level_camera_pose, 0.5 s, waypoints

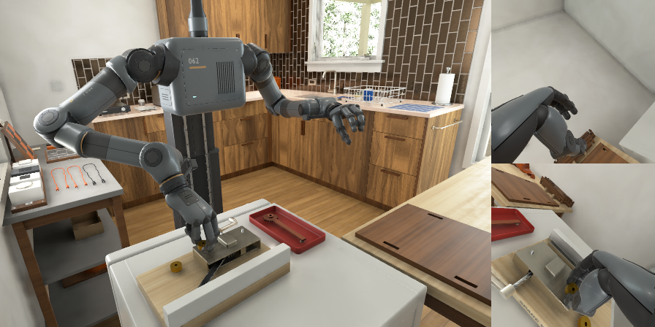R -115 402 595, 2 100 0, 75 -1 -67, 17, tips 16 29 123, 25 62 125, 6 64 125, -14 43 57. L 311 227 873, 15 65 -74, -13 76 64, 48, tips 17 -15 124, 26 -79 125, 6 -79 125, -13 -40 66. Camera 482, -1 33 94, 100 4 0
R471601399502600500575499433017t500500500i500500500m500500500r500500500 L578557468515565426487576564048t500500500i500500500m500500500r500500500

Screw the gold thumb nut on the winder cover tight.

R471600398502600499477499403002t502508499i500495499m500493497 L578557468516565425487576564048
